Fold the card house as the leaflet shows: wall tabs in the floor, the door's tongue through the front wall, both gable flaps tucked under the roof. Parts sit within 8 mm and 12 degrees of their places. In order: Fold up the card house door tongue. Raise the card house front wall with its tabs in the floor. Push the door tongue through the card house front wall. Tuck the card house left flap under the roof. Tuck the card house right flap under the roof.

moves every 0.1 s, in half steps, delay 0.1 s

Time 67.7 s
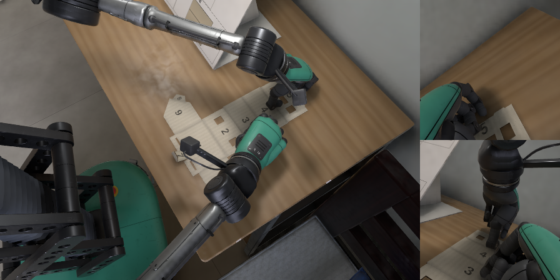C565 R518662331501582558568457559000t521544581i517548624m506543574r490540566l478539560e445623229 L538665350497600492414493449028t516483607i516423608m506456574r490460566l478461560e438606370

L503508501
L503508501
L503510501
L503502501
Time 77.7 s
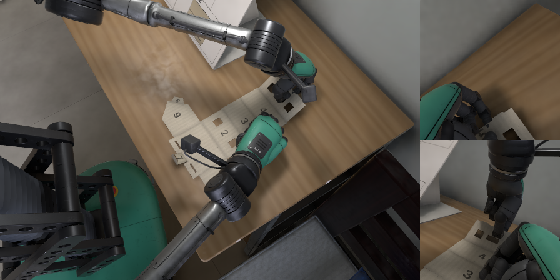C565 R518662332502582558568457559000t521544581i518543623m506543574r490540566l478539560e445623229 L537660350491599494417489446000t518465605i520445608m507456567r490460559l479461553e441604368

L494484494501500497500
Ri502492496 L486470490504500495500
L479462485505502492500t500492497i500508495m500499498r499499499l500499499e483512525
L472462482507502489500e479514527
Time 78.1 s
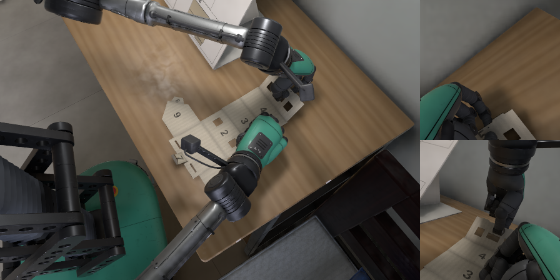C565 R518662332501582558568457559000t521544581i518543623m506543574r490540566l478539560e445623229 L535656349493600496416492446000t518464605i520447607m507456564r490459558l479460552e438605371

L470464479509500487500e477516524
L467470478509500485500t501492497i501505498r500499499l500499499
L467476478513500483500
L471482480511500484500
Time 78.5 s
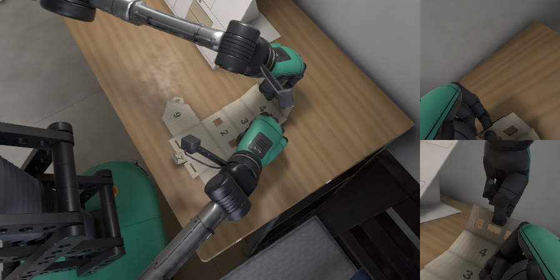C565 R518662332501582558568457559000t521544581i518543623m506543574r490540566l478539560e445623229 L529649345504600502416504446000t518462606i519449607m507455563r490458556l478458551e433609376

L483490487506500491500t501492496i501506497r500499499
hold
L502500499500500500500
L502502499
